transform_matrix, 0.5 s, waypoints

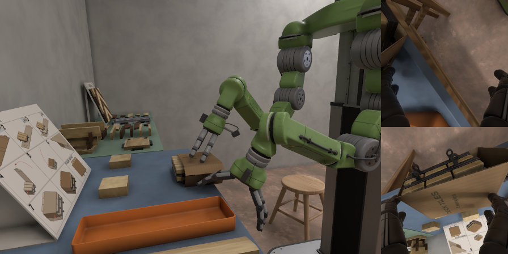R 570 -4 870, 49 -3 -87, 32 93 15, 126, tips 18 -88 138, 18 88 138, -18 88 138, -18 -88 138. L 534 188 776, 41 -22 -88, -68 58 -46, 126, tips 18 96 131, 18 -96 133, -18 -97 132, -18 95 133. Base. Camera 749 767 1125, -19 -96 -19, -98 20 -4
right matrix: -0.810 0.322 0.490 0.570 0.354 0.935 -0.030 -0.004 -0.467 0.149 -0.871 0.870; gripper: 0.126; thumb: 0.018 -0.088 0.138; index: 0.018 0.088 0.138; middle: -0.018 0.088 0.138; ring: -0.018 -0.088 0.138
left matrix: -0.611 -0.675 0.413 0.534 -0.786 0.580 -0.215 0.188 -0.094 -0.456 -0.885 0.776; gripper: 0.126; thumb: 0.018 0.096 0.131; index: 0.018 -0.096 0.133; middle: -0.018 -0.097 0.132; ring: -0.018 0.095 0.133
base: 0.000 0.000 0.000

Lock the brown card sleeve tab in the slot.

right matrix: -0.810 0.322 0.490 0.570 0.353 0.935 -0.031 -0.004 -0.468 0.148 -0.871 0.870; index: 0.018 0.087 0.138
left matrix: -0.349 -0.816 0.461 0.516 -0.929 0.365 -0.059 0.184 -0.120 -0.448 -0.886 0.792; index: 0.018 -0.097 0.132; middle: -0.018 -0.096 0.132; ring: -0.018 0.096 0.132
